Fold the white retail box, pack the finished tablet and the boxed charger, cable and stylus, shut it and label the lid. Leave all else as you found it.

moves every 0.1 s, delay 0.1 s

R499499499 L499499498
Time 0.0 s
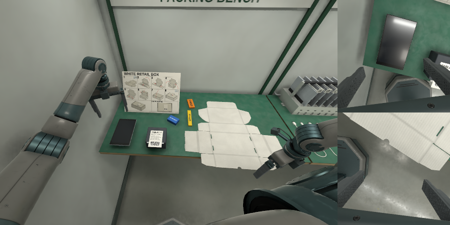C546 R610660311500600500594500535128e648520288 L421635377500600500594500535128e401598300

B500498498
B501491494
B502481488
L503499500 B502472482
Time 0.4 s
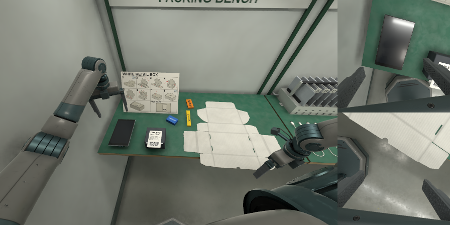C546 R611660312500600500594500535128e649520289 L422635377500600500594500535128e401598300

B502463475
R503501499 B503455470
B504448466
B503443462
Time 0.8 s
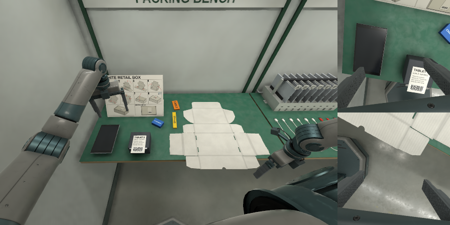C546 R611660312500600500594500535128e646520288 L422635377500600500594500535128e398598298

B503439459
B503436457
B504434456
B503434455
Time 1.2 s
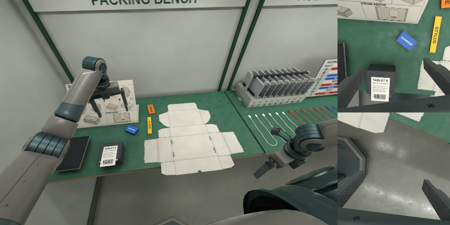C546 R611660311500600500594500535128e644520288 L422635377500600500594500535128e397598297

B503436457
B503439459
B504443462
B503449465
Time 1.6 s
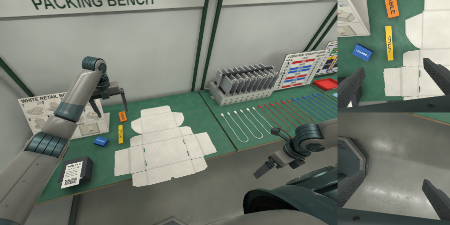C546 R610660311500600500594500535128e644520288 L421635377500600500594500535128e397598297

B503456470
B502464475
B502472481
B502481488
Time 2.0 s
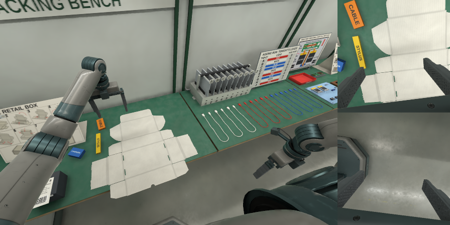C546 R610660311500600500594501535128e647520287 L421635376500600500594501535128e400598299

B501491494
hold
hold
hold
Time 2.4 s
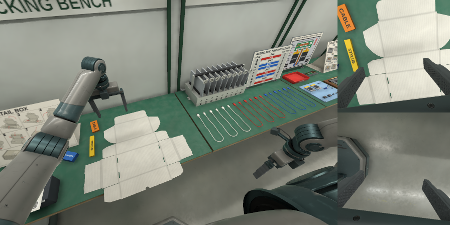C546 R610660311500600500594500535128e648520288 L421635377500600500594500535128e401598300

hold
hold
hold
hold
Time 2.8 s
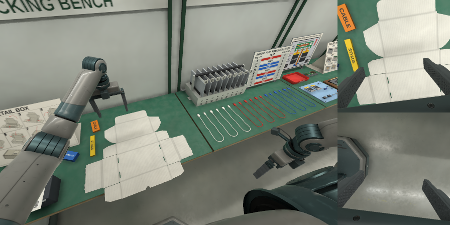C546 R610660311500600500594500535128e648520288 L422635377500600500594500535128e401598300

hold
R486499501499521507460 L498504489500500500460e492504494
R474500504497542515460 L498510480500500500460e485510488
R464500507495559521460 L497515472500500500460e479516481
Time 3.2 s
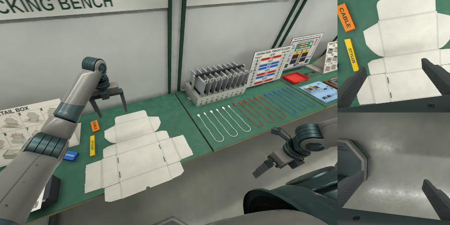C546 R609660312497600499597503526114e648520287 L421636376500600500594500535105e401598300

R460499508493565523460 L496517469500500500460e477517479
R459499509490567523460 L495516468500500499460e476515478
R459499510488568524460 L495517468500500499460e474511478
R460499511485569524460 L495517469500500499460e473507479
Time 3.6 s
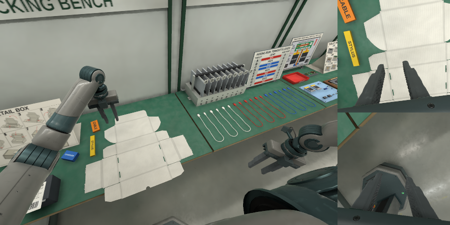C546 R596661314472596502586526455043e650523285 L420641367500600500594500535026e393603293

R461499512484568524460 L496517469e472504479
R463499511482564524486e501516508 L496516470499500500500e474502481
R465499510482560523500e498514516 L496515471e476501482
R466500510480561524500e499517516 L496515471e476500482
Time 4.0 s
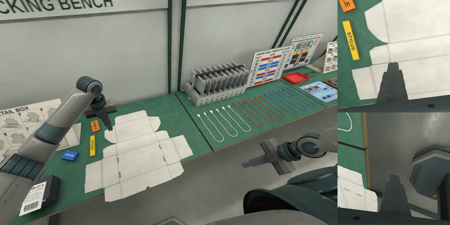C546 R584660318453587513526528408000e651527286 L419647357499600501594500535000e384606286

R464501512477566526500e501524513 L497516471e475498481
R464501512476567527500e504531507 L496516470e474496480
R465501512475565527500 L496516469e474495479
R467502511474564527500 L496516468e475494479
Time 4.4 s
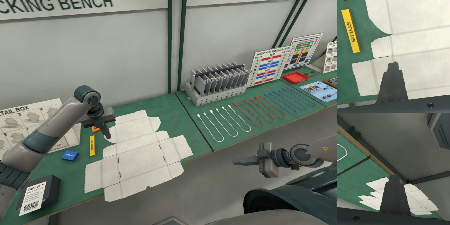C546 R573661322445578529453500412000e651533290 L419652348499600500594501535000e376605279

R467503512473563528500 L496517468e476493480
R468504511473562528500 L496517468e478495479
R468505511472561529500 L496517469
R469506510472559528500 L496517469
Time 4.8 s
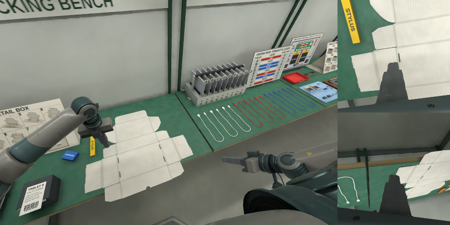C546 R563662326448573545415459468000e652546291 L417658339499600500594501535000e368604272

R469507509472557528500 L496517469
R469508508472556527500 L496517469
R469509507472555526500 L496517468
R469511508473553524500 L496517469
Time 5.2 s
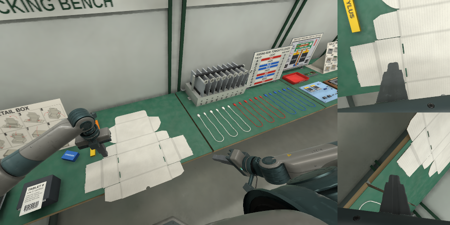C546 R552665330458575552440434546000e650568295 L416664328500600500594500535000e363607263

R469512508473551523500 L496517469
R469513507473550521500 L496517469
R469511505473549519500 L496517469
R468511503473549516500 L496517468
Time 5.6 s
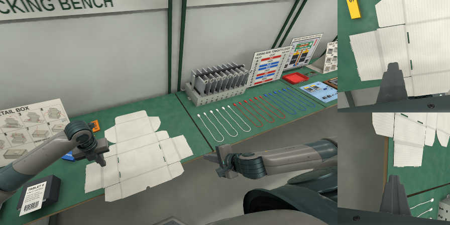C546 R543669333467580550487444582000e645582298 L416669319500600500594500535000e361609256

R468511503474548514500e460558522 L495517469
R469513503474547511500 L496517468
R469513503474546508500 L496517469
R469513502473546505500 L496517469
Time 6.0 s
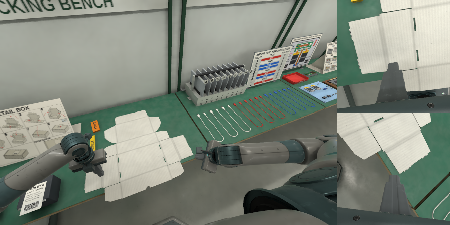C546 R532674334480591537546476585000e630605306 L414676308500600500594500535000e358612246

R469513501472546501500e440545531 L496517469
R470513500471547497500e434541532 L496518472
R470513500471547494500 L497521475
R475520499476538493500 L498523480
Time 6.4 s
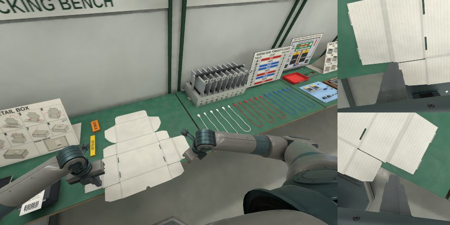C546 R522679335494599513584498554000e610619314 L413682299500600500594500535000e356613237

R485532499484524495500 L499524481
R494537498 L499523486
R500533498 L500521490
R501524499 L500518495
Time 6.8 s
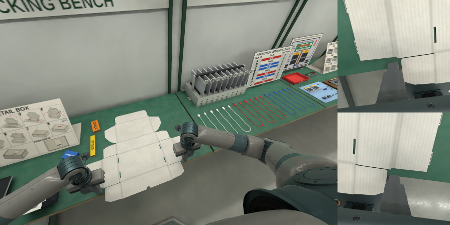C546 R519689334500600499594500535000e601626314 L413689295500600500594500535000e356615232

R501517500 L500515498
R500511500 L500511500
hold
R500504500
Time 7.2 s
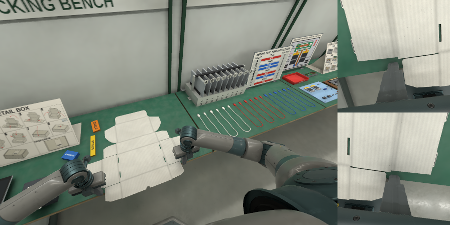C546 R518693335500600500593500536000e600627314 L413693295500600500594500535000e357617232

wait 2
R498502499 L501503501
R497501498 L503501501
R494500497 L505501502
R491500496 L508500503
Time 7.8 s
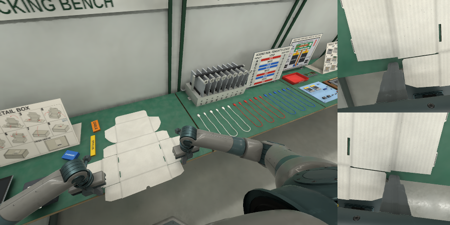C546 R518693335501600500593499535000e600627314 L413693295499600500594501535000e357617233

R491498496 L509498504501500499500
R493494497 L508495503
R496486497 L505486501
R495476497 L506476501
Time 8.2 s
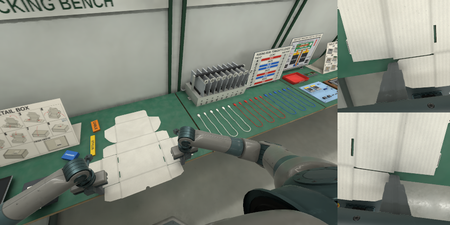C546 R516692334501600500594499535000e599628314 L415692295500600500594501535000e358617233

R490468495 L512468503
R483464493e485496516 L518464506
R473464490e477493524 L528464509
R464468486e469488532 L536468513
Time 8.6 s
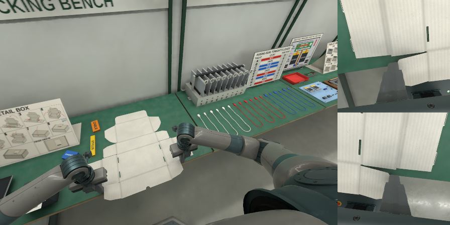C546 R515684333501600500594499535000e596627317 L417684296499600500594501535000e358616236

R455476483e462486535 L545476516
R450487481e456487534 L550487518
R450498481e454488531 L551498518
R452506481e454494522 L549507517e535514537
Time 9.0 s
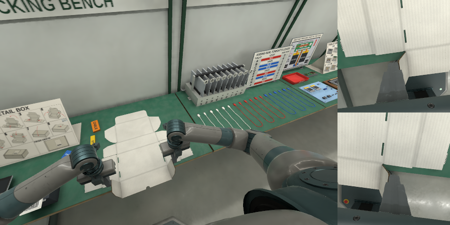C546 R500675328501600500593499536000e581622329 L431675301500600500594500535000e367620251

R458518483e459504509 L544518514e530509532
R465527486e467512498 L537527512e526509523
R477534490 L525534507e519511510
R488537494 L513536504
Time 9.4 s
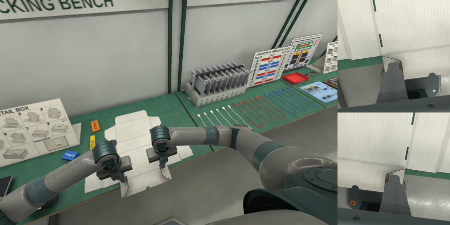C546 R488680323501600500593499536000e571623331 L443680306500600500594500535000e374623258

R496530497 L504530500
R500521499 L500521499
hold
R502501500 L498501499
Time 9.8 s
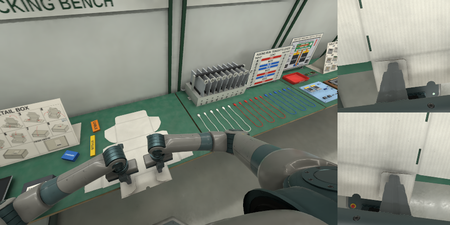C546 R485690322500600500593500536000e569627328 L447690307500600500594500535000e378626258

R502481500 L498482499
R502460501 L498460500
R501444507e495476523 L494445504
R503445515e497464531 L488444509e485467523
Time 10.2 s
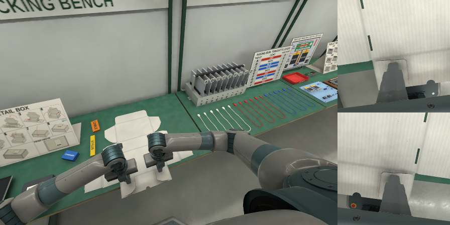C546 R485686322500600500593500536000e569626329 L446686307500600500594500535000e377625258

R505460532e503461531 L475460520e478460521
R508476548e509465525 L464476532e476461515
R509491561 L454492541e478469506
R511500567 L449500544
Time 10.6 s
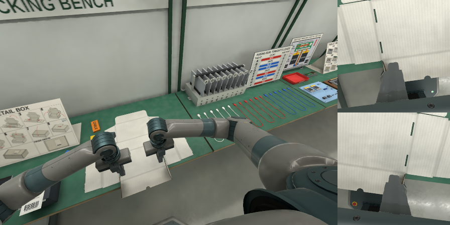C546 R486672330500600500593500536000e570615338 L440672313500600501594500535000e371614265

R514508568 L445507543
R517513567 L443513541
R519517567 L442517540
R520519567 L442519538
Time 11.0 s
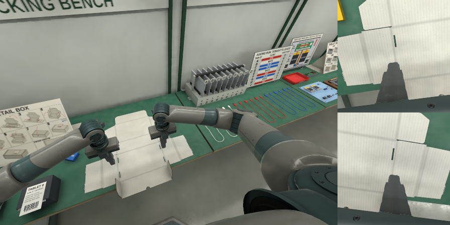C546 R491674354500600499593500536000e575608342 L420674328500600499594500535000e365607264

R520520567 L441521537e499498501
R520522565e495499502 L442522536
R518529555e490504500 L451529531
R514535543e487508498 L462535524
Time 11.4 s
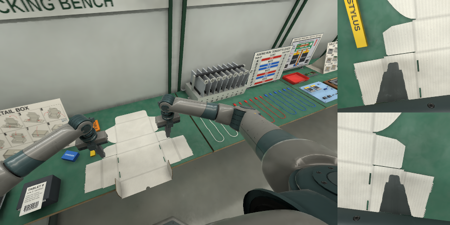C546 R496680373500600499593500536000e575607342 L404680338501600499594500535000e364606263

R509530525 L477529514
R504518512 L489518506
L497506501
hold
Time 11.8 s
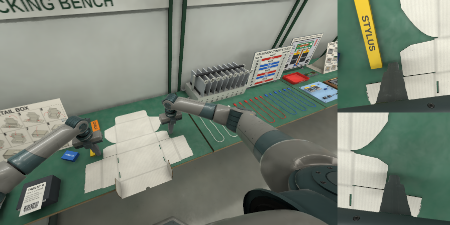C546 R499690385500600499593500536000e572609341 L394690344501600500594500535000e366608265

hold
hold
hold
hold
R501498498 L502499499
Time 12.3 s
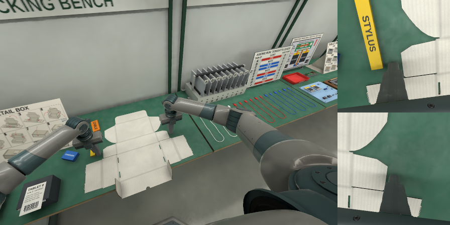C546 R499690385500600500593500536000e572609342 L394690345500600500594500535000e366608265

hold
hold
hold
hold
R499506499 L502505501
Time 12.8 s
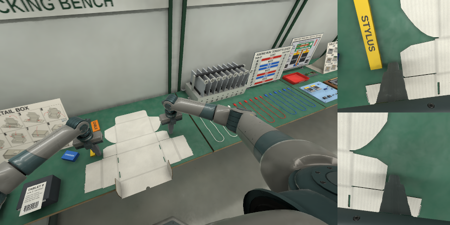C546 R500690385500600500593500536000e572609342 L394690345500600500594500535000e366608265

R497511499 L503510502
R495511498 L506510503
R493506497 L507505503
R493499497 L507499502
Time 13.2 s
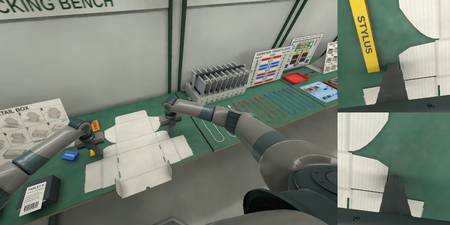C546 R498693385500600500593500536000e570610341 L395693346500600500594500535000e368609266

R494495497 L506494502
R496486497 L504486501
R494476497 L506476502
R489467495 L512468503500500499500
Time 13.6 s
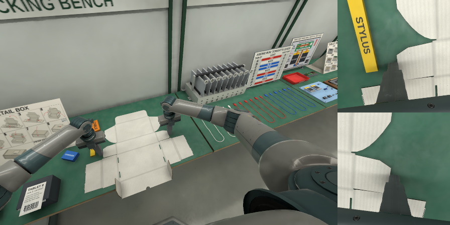C546 R498690384501600500593499535000e570609342 L396690346499600500593501535000e368608267

R482463493500500501500 L518463505
R473464489 L528463509
R463468486 L537467513
R455476483 L546476516
